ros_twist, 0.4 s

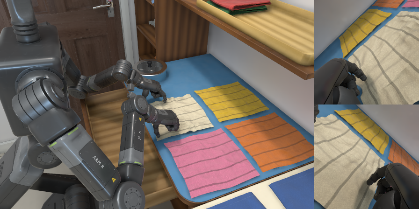R 417 -100 781, 15 1 -99, 99 9 15, 48, tips 17 4 124, 15 90 125, 6 44 75, -10 40 66, -22 39 59. L 433 95 781, 14 -3 -99, -98 17 -14, 49, tips 16 -3 124, 15 -90 125, 6 -43 74, -10 -40 66, -21 -39 59. Base. Camera 150 -773 1470, 25 75 -61, 94 -34 -3

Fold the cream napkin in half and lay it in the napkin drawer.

right_twist: {linear: {x: 0.003, y: -0.002, z: -0.011}, angular: {x: -0.02, y: 0.27, z: -0.06}}
right_gripper: {position: 0.051}
right_thumb: {thumb_x: 0.000, thumb_y: 0.000, thumb_z: 0.000}
right_index: {index_x: 0.000, index_y: 0.000, index_z: 0.000}
right_middle: {middle_x: 0.000, middle_y: 0.000, middle_z: 0.000}
right_ring: {ring_x: 0.000, ring_y: 0.000, ring_z: 0.000}
right_little: {little_x: 0.000, little_y: 0.000, little_z: 0.000}
left_twist: {linear: {x: 0.004, y: -0.002, z: -0.012}, angular: {x: 0.04, y: 0.25, z: -0.04}}
left_gripper: {position: 0.051}
left_thumb: {thumb_x: 0.002, thumb_y: -0.002, thumb_z: 0.001}
left_index: {index_x: 0.000, index_y: 0.000, index_z: 0.000}
left_middle: {middle_x: 0.000, middle_y: 0.000, middle_z: 0.000}
left_ring: {ring_x: 0.000, ring_y: 0.000, ring_z: 0.000}
left_little: {little_x: 0.000, little_y: 0.000, little_z: 0.000}
cmd_vel: {linear: {x: 0.000, y: 0.000}, angular: {z: 0.000}}
